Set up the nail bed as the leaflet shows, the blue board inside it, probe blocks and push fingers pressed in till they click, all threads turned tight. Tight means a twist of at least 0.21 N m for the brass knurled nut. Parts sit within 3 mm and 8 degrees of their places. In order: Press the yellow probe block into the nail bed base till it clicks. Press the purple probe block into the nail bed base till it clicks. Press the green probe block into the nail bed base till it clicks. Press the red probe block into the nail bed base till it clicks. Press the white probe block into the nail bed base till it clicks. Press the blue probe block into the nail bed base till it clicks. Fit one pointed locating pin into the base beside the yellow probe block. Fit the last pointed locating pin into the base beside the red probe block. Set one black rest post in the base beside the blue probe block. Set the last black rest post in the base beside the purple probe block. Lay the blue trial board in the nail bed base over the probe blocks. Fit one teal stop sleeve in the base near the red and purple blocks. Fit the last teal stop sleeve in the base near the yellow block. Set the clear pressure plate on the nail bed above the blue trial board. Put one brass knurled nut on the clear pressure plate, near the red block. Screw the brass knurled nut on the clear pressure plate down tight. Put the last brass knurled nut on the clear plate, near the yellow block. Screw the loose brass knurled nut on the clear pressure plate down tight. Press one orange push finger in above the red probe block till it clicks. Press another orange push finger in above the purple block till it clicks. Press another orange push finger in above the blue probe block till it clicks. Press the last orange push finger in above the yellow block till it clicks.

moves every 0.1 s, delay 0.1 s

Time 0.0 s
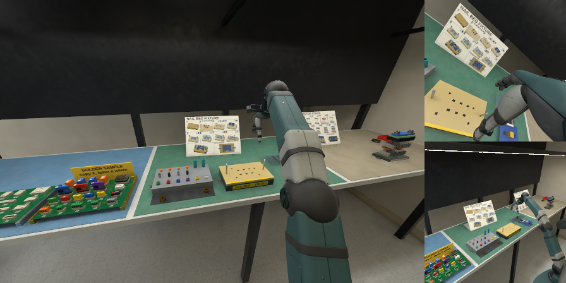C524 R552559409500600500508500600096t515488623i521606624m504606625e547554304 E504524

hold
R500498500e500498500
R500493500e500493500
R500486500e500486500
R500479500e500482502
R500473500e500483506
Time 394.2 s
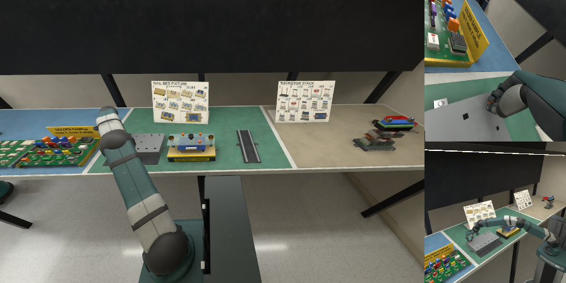C543 R348644426500600500441500580004t515537624i521554626m504558625e420578335 E408543

R501467500i500495499
R504454499
R512448496500501500500
R523449493500502500500
R535456489500503500500t501508498m501495498
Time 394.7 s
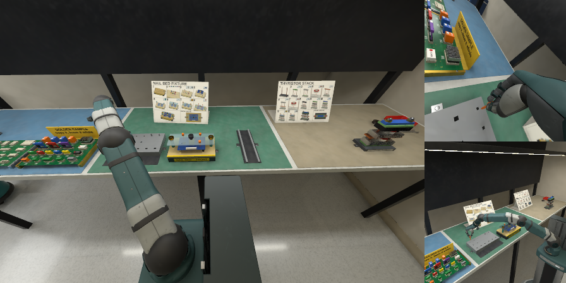C543 R350627425500600500441500581003t515537624i522553625m503558626e423573332 E408543

R544466486499504500500i499496499
R550475484499505500500t501509498m501494498
R554482483499506500500i499495498m500496498
R556488483499506499500i499495498
R556493483499506499500t501505498
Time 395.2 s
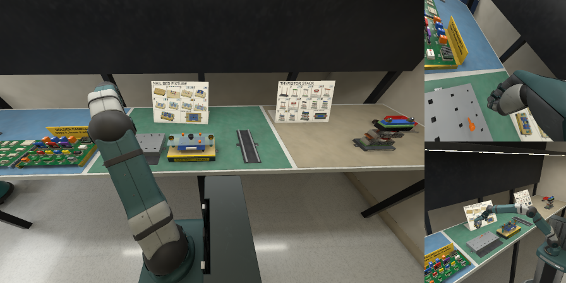C543 R372610418499600500448499585000t515542624i521552625m504553624e437550320 E408543

R537497490
R515499497500502500500m500499500
hold
Rt501504499
Rt501501500i500497499m500501501
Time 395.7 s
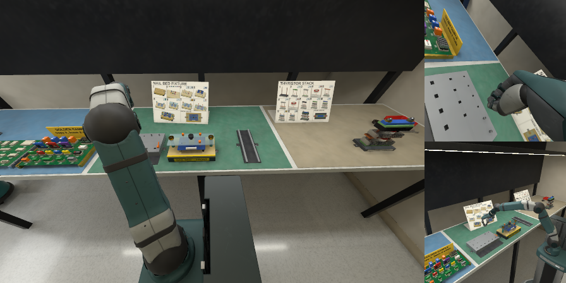C543 R387608413500600500453499588000t515542623i521552625m504553624e446542312 E408543

hold
hold
hold
hold
hold
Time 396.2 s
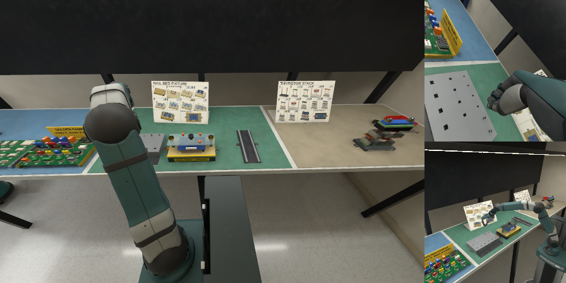C543 R387608414500600500453500588000t515541624i521551625m504553625e445543312 E408543

hold
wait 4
B501500500
B506500500
B516500500
B529500500
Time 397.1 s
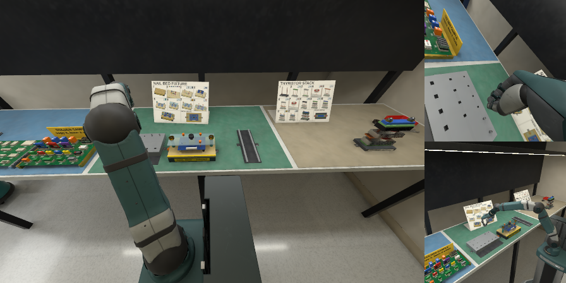C543 R387608414500600500453500588000t515541624i521551625m504553625e445543312 E408543

B540500500
B549500500
B557500499
B563500499
B568500499
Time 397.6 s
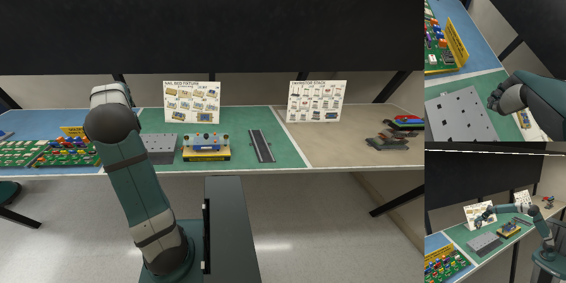C543 R387608414500600500453500588000t515541624i521551625m504553625e448543312 E408543

B570500500
B571500500
B568500499
B565500499
B558500499
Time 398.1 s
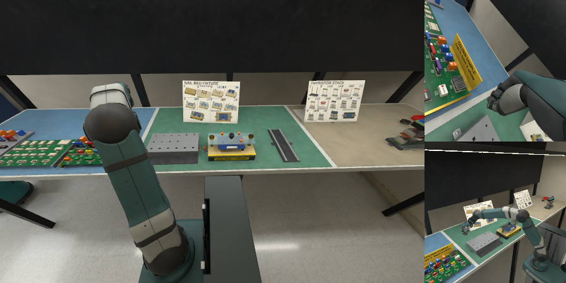C543 R387608414500600500453500588000t515541624i521551625m504553625e449543312 E408543

B551500500
B542500500
B531500500
B520500500
hold
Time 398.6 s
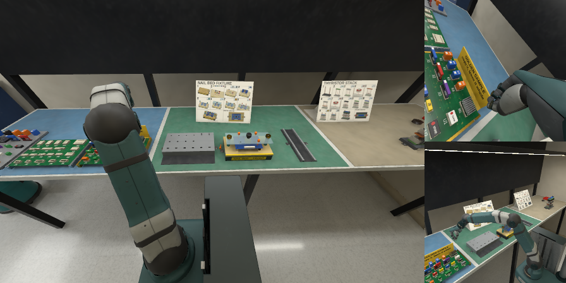C543 R388608414500600500453500588000t515541624i521551625m504553625e447543312 E408543

hold
hold
hold
hold
hold
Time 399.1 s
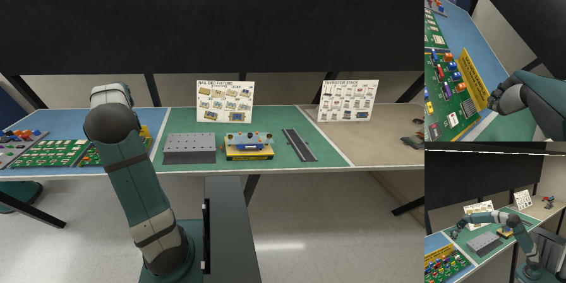C543 R387608414500600500453500588000t515541624i521551625m504553625e445543312 E408543

hold
R511502499500501499500t500501499i500499499m500501500
R523504498501502499500t500495500i500505500m500506500
R539506498502503498500t500489500i500513501m500510500
R548508497502504498500t500488501i500513501m500511501
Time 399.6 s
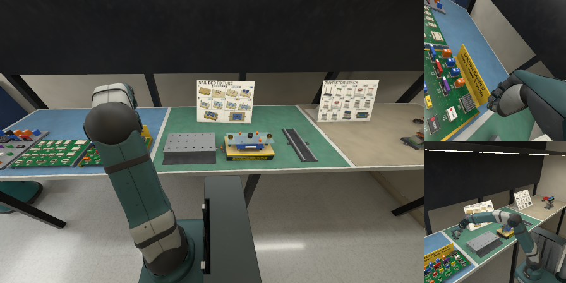C543 R393609413501600501455499589002t515539624i521554625m504557625e447541311 E408543

R554510497501505497500i500509500
R556510497501505497500
R558509498501505497500m500501500
R558509498501506497500
R558510497501506497500
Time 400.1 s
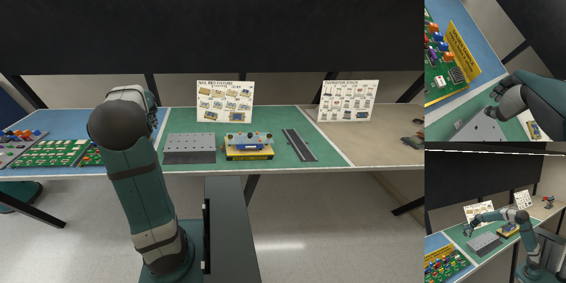C543 R421614412506600504463499593023t515528624i521565625m504566626e456536304 E408543

R558510497501506496500
R558510497501506496500
R559510498501507496500
R559510498501507497500
R559510498501507496500
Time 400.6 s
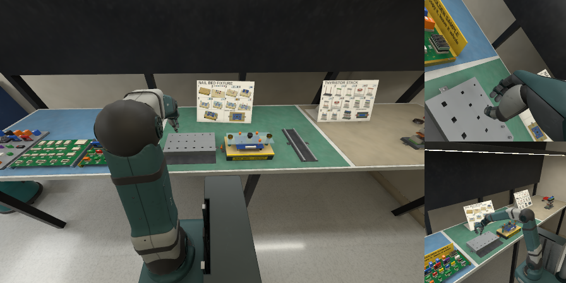C543 R450619410512599505474498596023t515528625i521565625m504566625e463534299 E408543

R558510497500507496500
R559510497500507496500
R558510497500507496500
R557510497500507497500
R554509497500507497500
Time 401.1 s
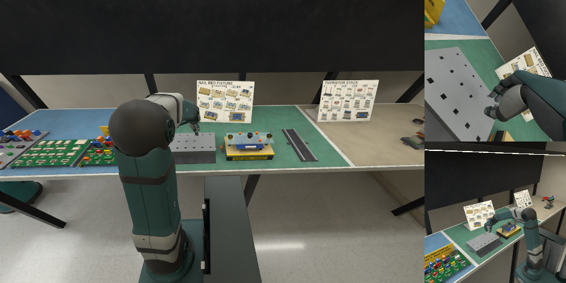C543 R478625408518598503486499599023t515528625i521565625m504566625e468534299 E408543

R551509497500507497500
R548508497500506497500
R544509497500505497500
R537512498500504497500
R530517499500503498500
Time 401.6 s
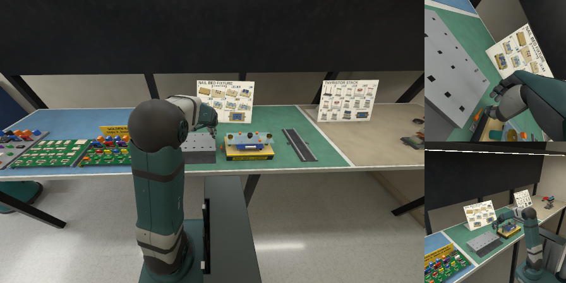C543 R502629407523597501497500600023t515528625i521565625m504566625e474535302 E408543

R520523499500502499500
R512526499500502500500
R507525499
R506522500500501500500
R505519500
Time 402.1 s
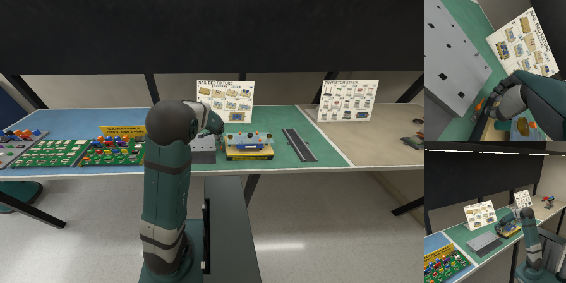C543 R510641407524597500501500600023t515528625i521566625m504566625e478539308 E408543

R504517500
R502513500
R501509500
R501505500500500500500
hold
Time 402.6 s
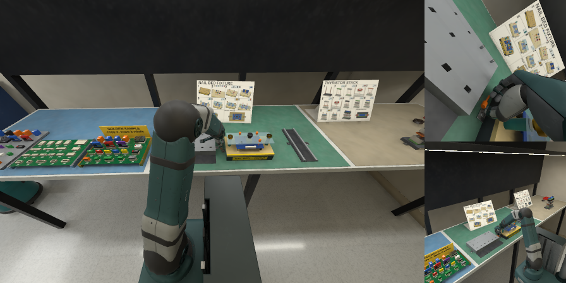C543 R511648407524597499501500600023t515528625i521566625m504566625e480541313 E408543

hold
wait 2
R500504500
R500507499
R500509499
R499509499
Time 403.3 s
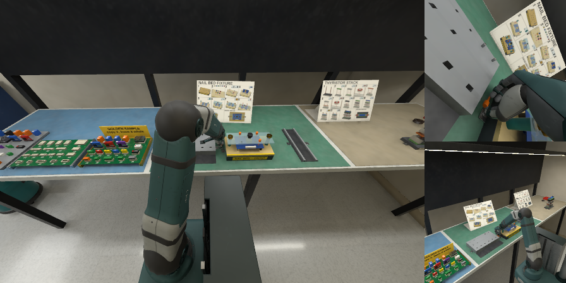C543 R511650407524597499501500600023t515528625i521566625m504566625e480542314 E408543

R499509500
R500508500
hold
hold
hold
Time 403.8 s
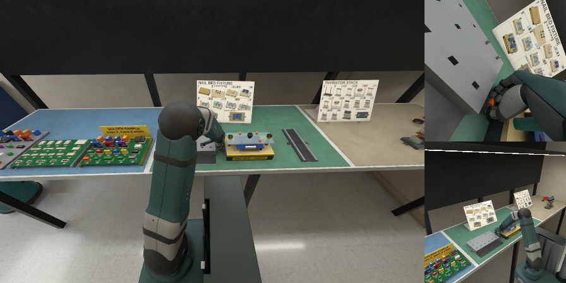C543 R511654407524597499501500600023t515528625i521566625m504566625e481543316 E408543

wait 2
Rt500506500i500495500m500495500
hold
Rt500506500i500495500m500494500
Rt500505500i500495500m500494500
Rt500505500i500495500m500494500
Rt500501500i500498500m500499500
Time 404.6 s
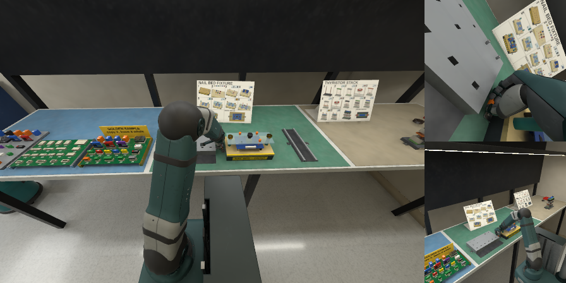C543 R511654407524597499501500600010t515535625i521560626m504559626e481543316 E408543

Rt501505498i500498499m500499499
Rt501509497i499495498m500497498
Rt501510497
Ri500493498m501495498
hold
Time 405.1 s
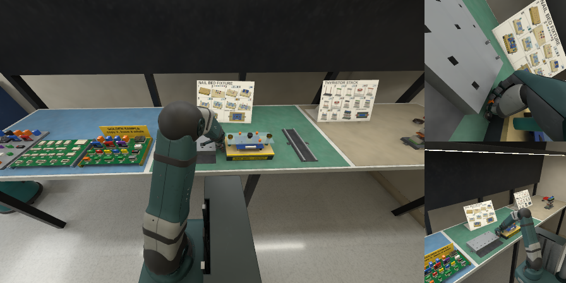C543 R511654407524597499501500600007t515536624i521558626m504558626e481543316 E408543

hold
R499495500
R498490500
R497485499
R496482499500499500500t500507498i499497499m500498499
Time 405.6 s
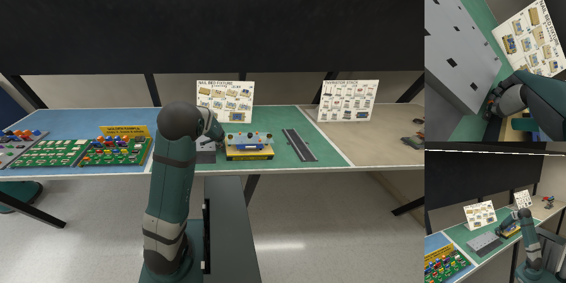C543 R511652407524597499501500600006t515536624i522557625m504558625e480542315 E408543

R496480500
R495479500500499500500
R492479500500498500500
R487480500500497500500
R479487499500496500500
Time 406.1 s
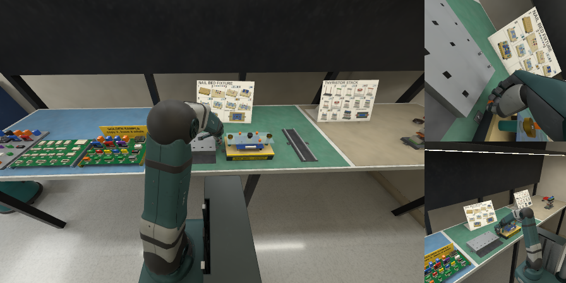C543 R508642406524597500499500600007t515536624i521558626m504558626e478539309 E408543

R472494499500494500500
R468499499500493499500
R467500500500492499500
R467501499500492499500
R466500499500492499500
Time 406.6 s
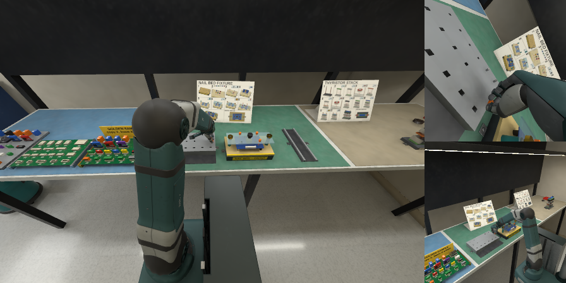C543 R495638406525597503489500599007t515536624i521558626m504558626e473537305 E408543

R466499500500492500500
R466500500500492500500
R466501499500492500500
R466500499500492499500
R466500499500492499500
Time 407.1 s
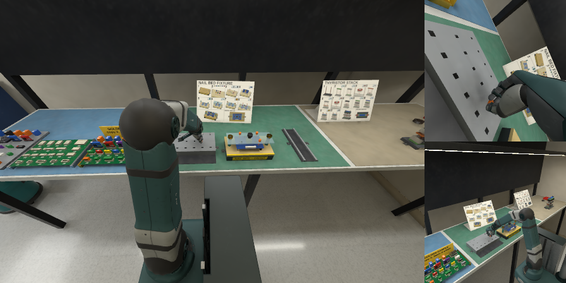C543 R478638406526596507475500597007t515536624i521558626m504558626e469536304 E408543

R466500499500492500500
R466500499500492500500
R466500499500492500500
R467500499501492500500
R469500499501492500500
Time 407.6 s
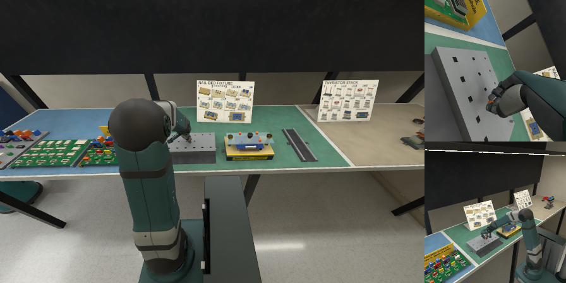C543 R462638406526596511461501592007t515536624i521558626m504558626e465535303 E408543

R472500499500493500500
R475501499500494500500
R480504499500495500500
R485507499
R491509500500498500500
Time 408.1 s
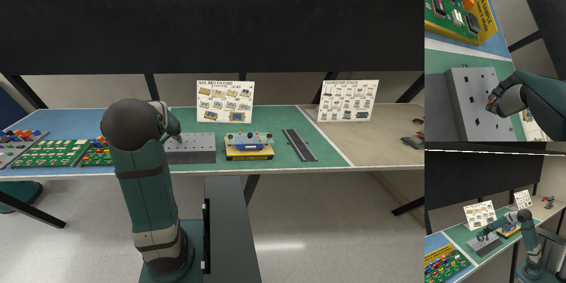C543 R449639405526595514451501587007t515536624i521558626m504558626e462536304 E408543

R495509500
hold
hold
hold
hold
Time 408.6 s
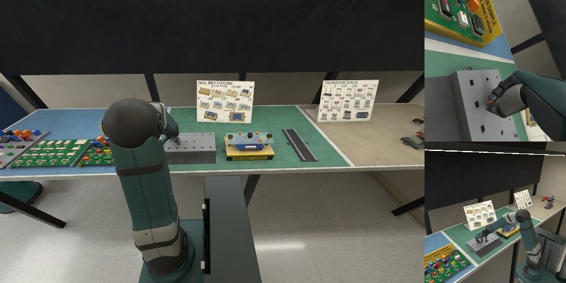C543 R446642405526595515449501586007t515536624i521558626m504558626e461537306 E408543

hold
R495501500500499500500
R491502499500498500500
R488502499500498500500
R488502499500498500500
R490503500500498500500
R493505500
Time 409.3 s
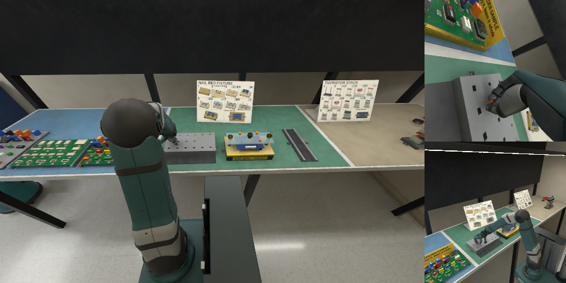C543 R442643405525595515447500585007t515536624i521558626m504558626e460537306 E408543

R496504500500499500500
hold
hold
hold
hold
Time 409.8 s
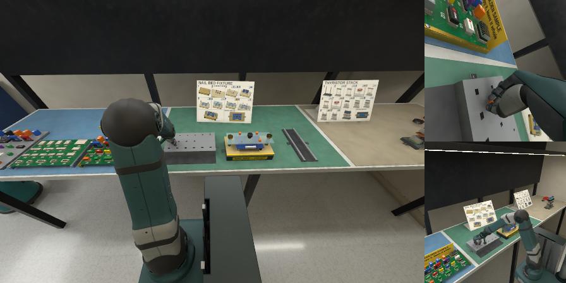C543 R440644405525595516445501584007t515536624i521558625m504558625e459537307 E408543

Rt501503499i500498499m500499499
Rt500499500i500499500m500499500
Rt500498500i500502500m500502500
Rt500496500i500505500m500505500
Rt500492500i500510500m500510500
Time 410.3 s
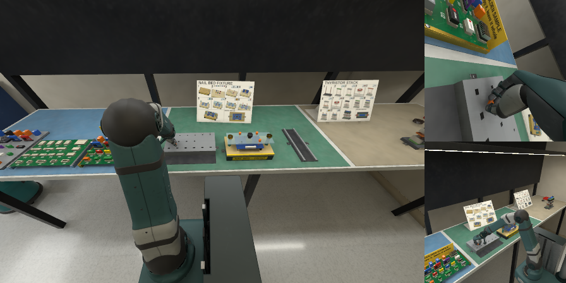C543 R440644405525595516445501584009t515534625i521558626m504558625e459537307 E408543

Ri500508500
Ri500504500m500504500
hold
hold
hold
R500494500
